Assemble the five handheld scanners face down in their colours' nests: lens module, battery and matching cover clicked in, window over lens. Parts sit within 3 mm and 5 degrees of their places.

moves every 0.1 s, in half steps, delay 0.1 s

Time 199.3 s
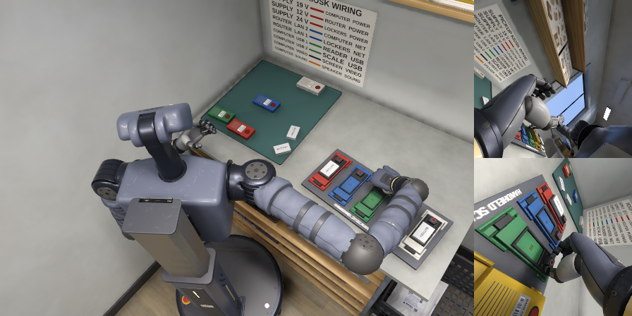C554 R592778404530591530430500572011t515528625i515564626m507545563r490543556l478542551e547707320 L442720432571462441451534420052t515486624i521420625m504420625r488419622l473417609e359792385

hold
Rm500500502r500499502l500499501
R500498500m500498507r500498506l501498505
R500488500t500501500m500498507r500499504l500499504
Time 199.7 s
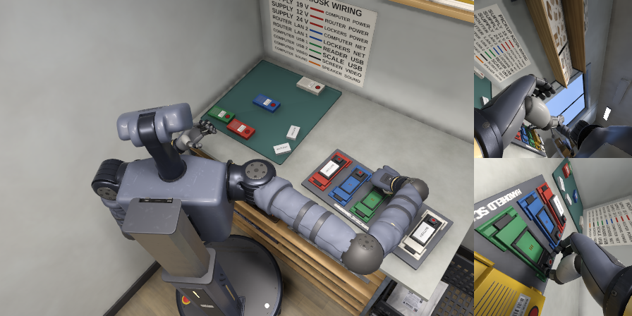C554 R592778404530591530430500572016t515525625i515568626m507545564r490543557l478541552e547707320 L442720432571462441451534420052t515486624i521420625m504420625r488419622l473417609e359792385

R500478502498500502500m500498505r500497504l500499503
R497478506491500509500m500499504r500498504l500500502
R497486510481500517500m499500502
R498492514476500525500m499500502
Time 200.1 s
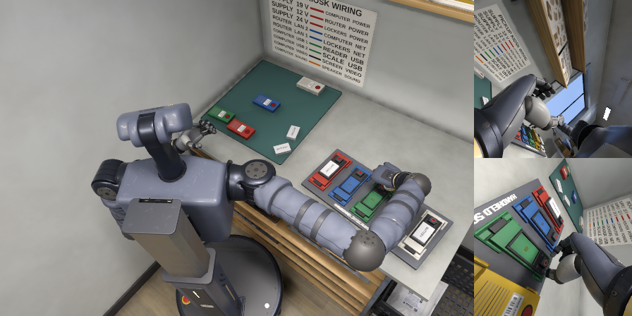C554 R592774405526593525430500572014t515526625i515568626m507542571r490539563l478540556e548705321 L442720432571462441451534420052t515486624i521420625m504420625r488419622l473417609e359792385

R497496518476500527500m500501502r500500502l500500502
R495498518476500525500
R493500517476500523500m500501502
R494506513481500517500r500501501l501500501
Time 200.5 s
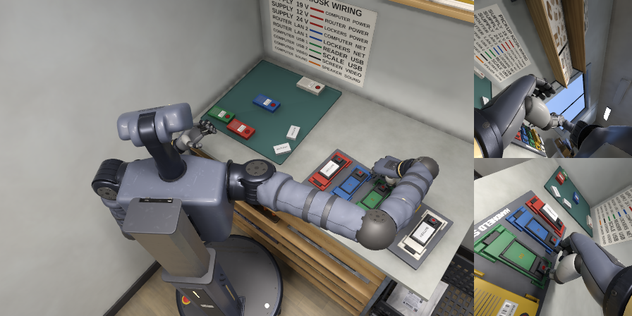C554 R590773408505600505430500572014t515526625i515568626m507543573r490539565l478540558e558701335 L442720432571462441451534420052t515486624i521420625m504420625r488419622l473417609e359792385

R495510509488500510500
R497512504495500505500
R500512500l500499501
R500516500
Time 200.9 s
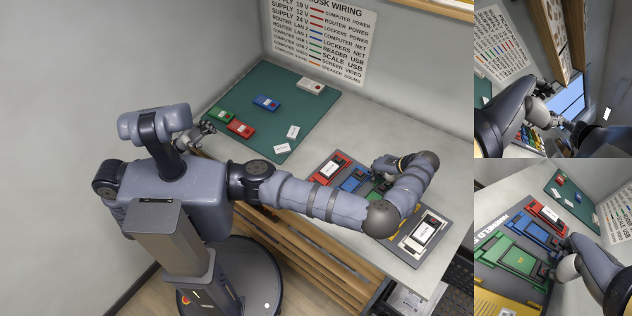C554 R589775409500600500430500572015t515526625i515568626m506543574r490540566l479540559e560701339 L442720432571462441451534420052t515486624i521420625m504420625r488419622l473417609e359792385

R500522500
R500530500
R500536500
R500538498
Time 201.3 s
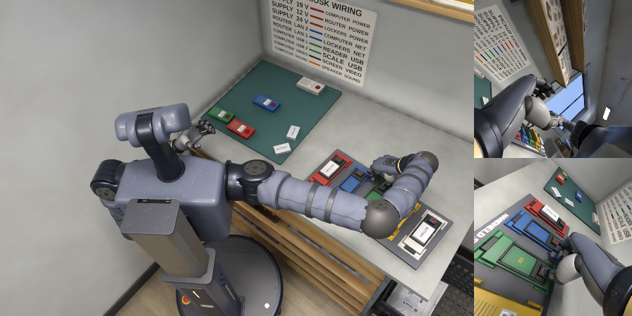C554 R589776409502600500431501572015t514525624i515568626m506543574r490540566l478539560e560702340 L441720431571462441451534420052t515486624i521420625m504420625r488419622l473417609e359792385

hold
hold
Rt502501501
R502532500
R502516500
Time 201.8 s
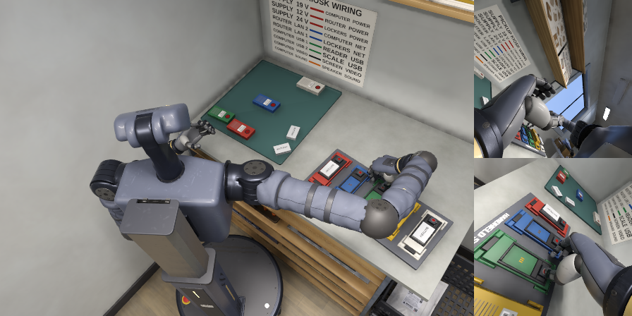C554 R589776409503600499431503572015t514526624i515568626m506543574r490540566l478539560e560701339 L441720431571462441451534420052t515486624i521420625m504420625r488419622l473417609e359792385

R502498500t503501501
R502478500
R500464500
R498470500t499499500
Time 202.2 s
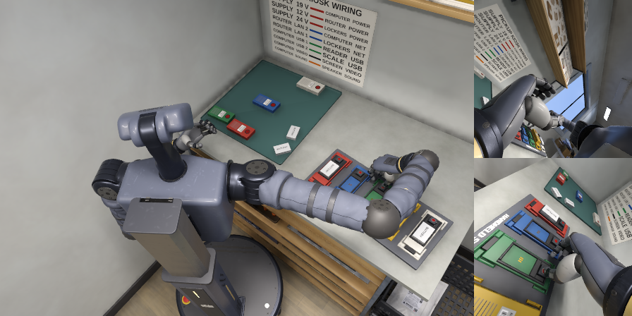C554 R589774409501600499430501572014t516526625i515568626m506543574r490540566l478539560e560701339 L442720432571462441451534420052t515486624i521420625m504420625r488419622l473417609e359792386

R498488498
hold
hold
hold
